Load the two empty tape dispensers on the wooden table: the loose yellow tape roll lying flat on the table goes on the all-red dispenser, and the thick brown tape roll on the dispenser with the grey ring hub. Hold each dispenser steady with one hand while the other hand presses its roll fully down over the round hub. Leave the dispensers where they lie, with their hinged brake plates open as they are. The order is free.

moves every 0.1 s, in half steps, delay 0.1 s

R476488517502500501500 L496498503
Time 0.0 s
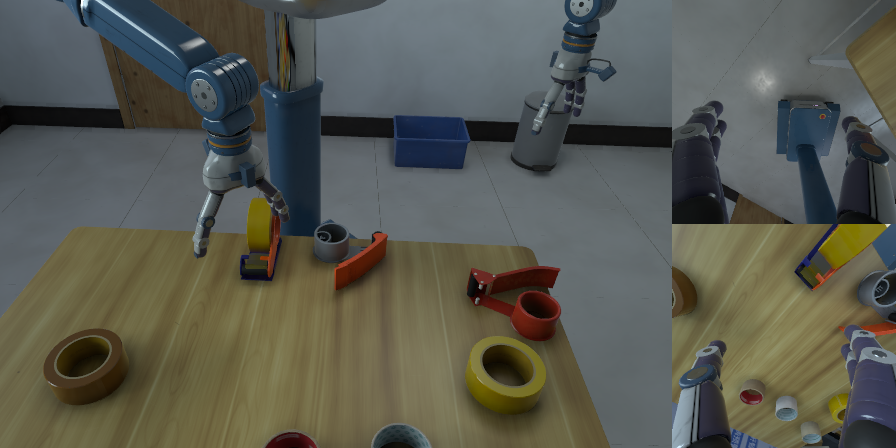C537 R465620404500600500575500566126t500425646i512574647m488574647e402530452 L621614494500600500424500435126t500575645i512426647m488426647e589486531

R486490506 L498498504
R506488492499500497500
R502494479503492499500
R481504470506480505500
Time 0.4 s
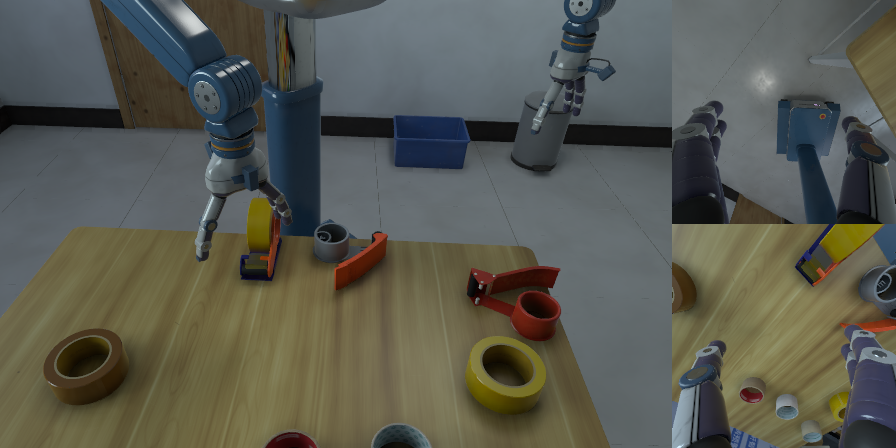C537 R467620401500600501575500566126t500425646i512574647m488574647e412513446 L621614494500600500424500435126t500575645i512426647m488426647e589486532

R454514468509466509500
R426522469512452513500
R407526471512444517500
R403528474511444519500
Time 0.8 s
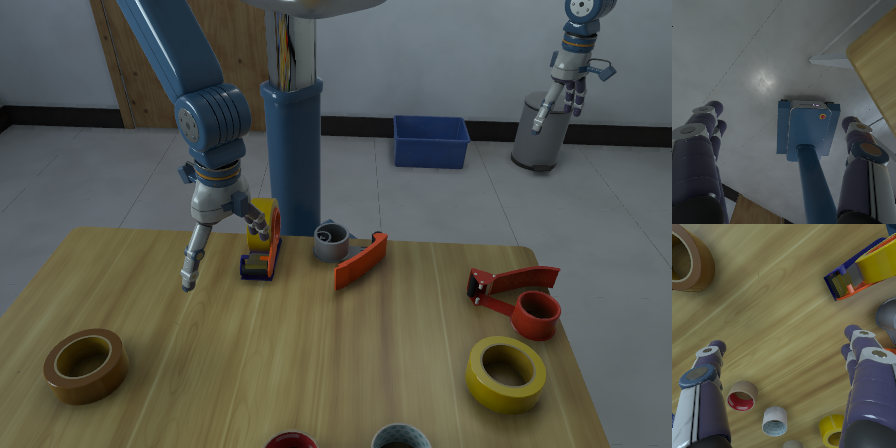C537 R458625393491599506554499584126t500425646i512574647m488574647e426507439 L621614494500600500424500435126t500575645i512426647m488426647e589486532

R404528477509444522500
R405528475506444523500
R405528475504442524500
R404528477501442525500
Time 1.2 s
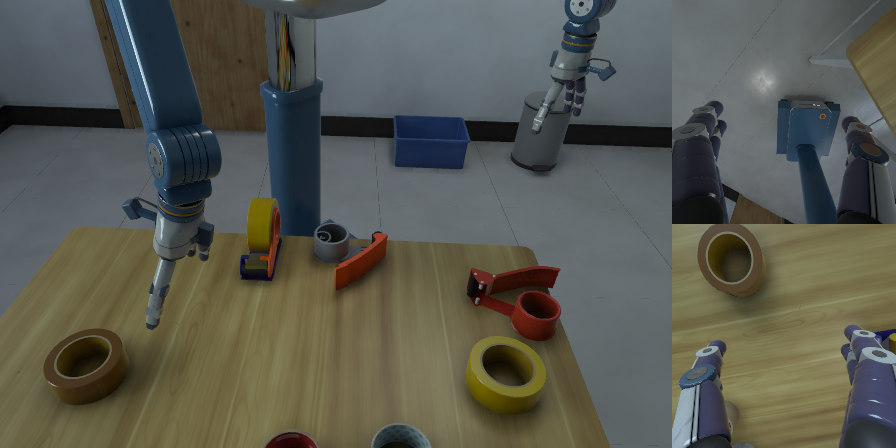C537 R440632385475597505516499599126t500425646i512574647m488574647e433512435 L621614494500600500424500435126t500575645i512426647m488426647e589486532

R400530477498442526500
R402530477496442525500 L496498503
R404528477494442526500
R408528478490444524500
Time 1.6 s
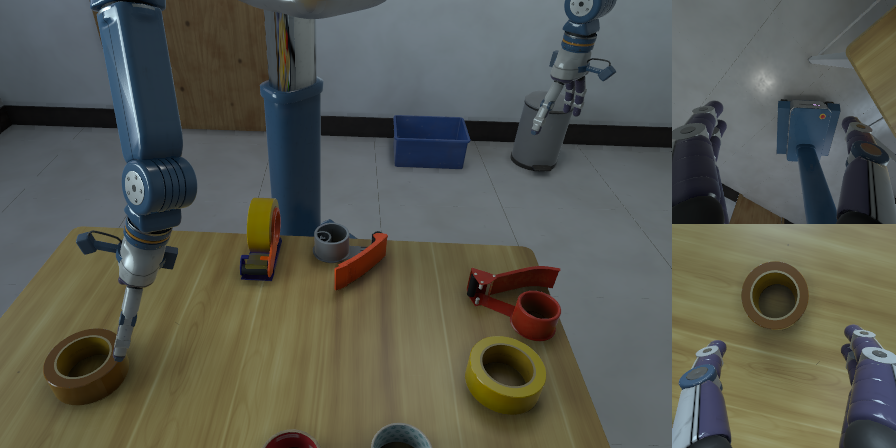C537 R421640378460591490474499596126t500425646i512574647m488574647e434520433 L621614494500600500424500435126t500575645i512426647m488426647e589486532

R419524484490452520500
R436516490491464513500
R456506498493476510500
R479498505
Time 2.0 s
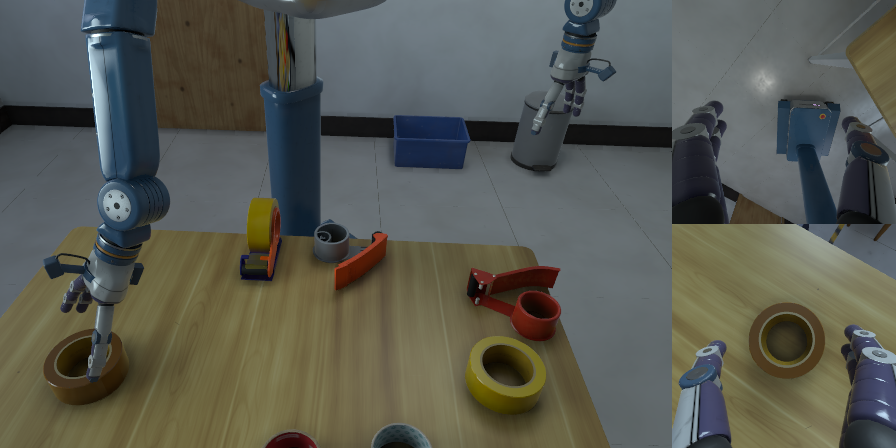C537 R407646372456585471445499583126t500425646i512574647m488574647e431526434 L621614494500600500424500435126t500575645i512426647m488426647e589486532

hold
hold
hold
hold
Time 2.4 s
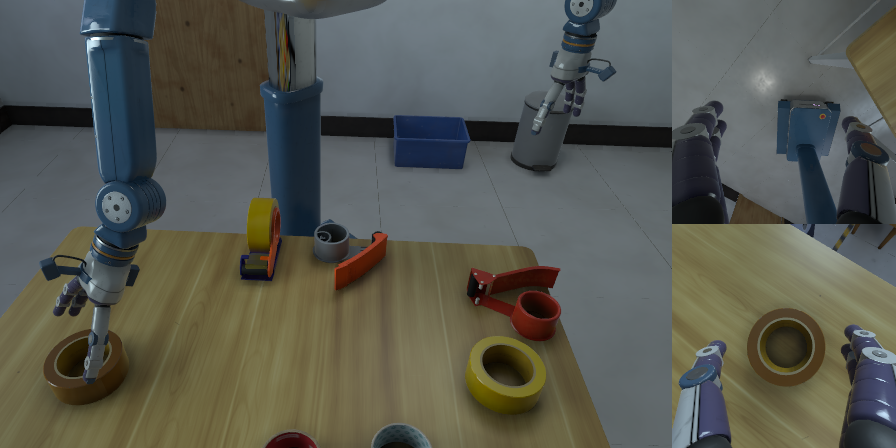C537 R406647372455584469443499582126t500425646i512574647m488574647e430527434 L621614494500600500424500435126t500575645i512426647m488426647e589486532

hold
hold
R495490511
R494490513
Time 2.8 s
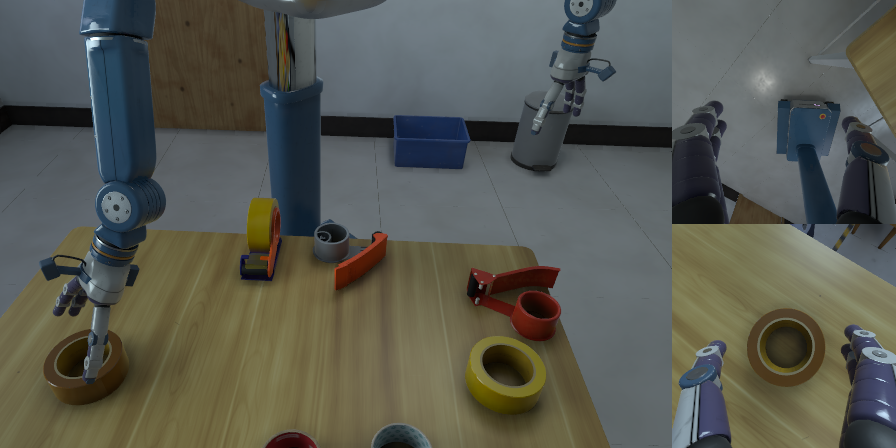C537 R406647372455584469443500582126t500425646i512574647m488574647e430527434 L621614494500600500424500435126t500575645i512426647m488426647e589486532

hold
hold
hold
R495512511
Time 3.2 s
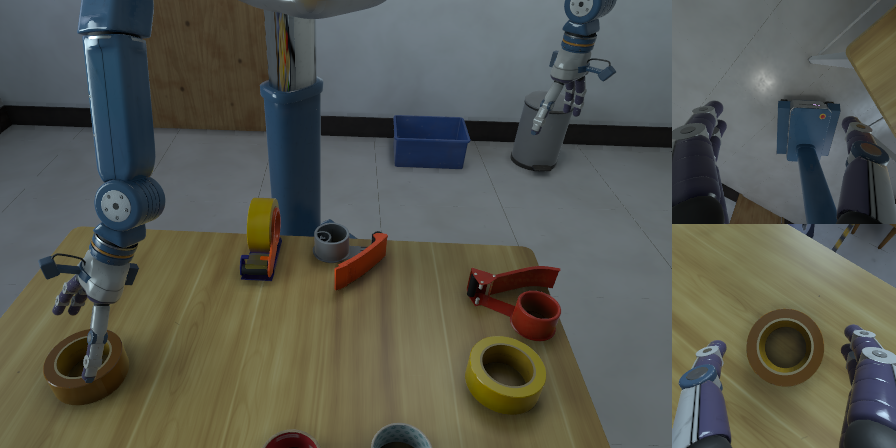C537 R405646372455584469443500582126t500425646i512574647m488574647e429527435 L621614494500600500424500435126t500575645i512426647m488426647e589486532

R496534512
R499542511
R502540510500500500500
R501534512
